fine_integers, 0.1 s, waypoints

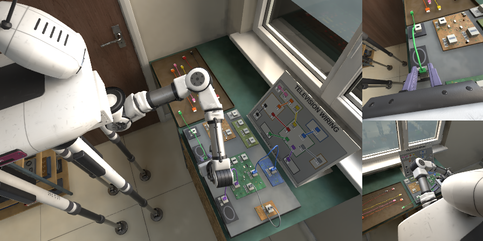R 528 -220 63, 1 70 -72, 100 -1 0, 27. Base. Camera 377 -591 1006, 11 54 -83, 93 -36 -11
52832,-22033,6274,-17781,-17633,-7238,2702,0,0,0

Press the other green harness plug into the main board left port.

52825,-22031,6483,-17764,-17640,-7238,2702,-2,-2,-2
